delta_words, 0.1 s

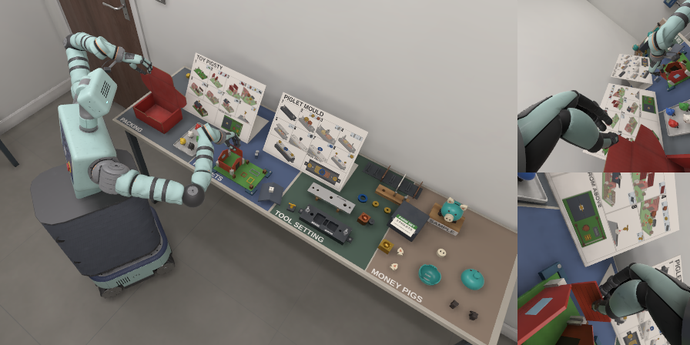R -81 1336 1154, 39 91 -16, 53 -8 84, 0, tips 12 34 104, 18 46 105, 3 45 105. L -473 1088 1376, 39 91 14, -92 39 4, 13, tips 13 -27 105, 18 -52 105, 3 -52 106. Base. Camera 1420, 2 80 60, 100 -2 0

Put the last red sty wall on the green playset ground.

R left 3 down 3 near 3 tipnear 1 ccw 1 open 1t500517493i499490496m501493496 L right 0 tipaway 0 close 1t500500500i500500500m500499500
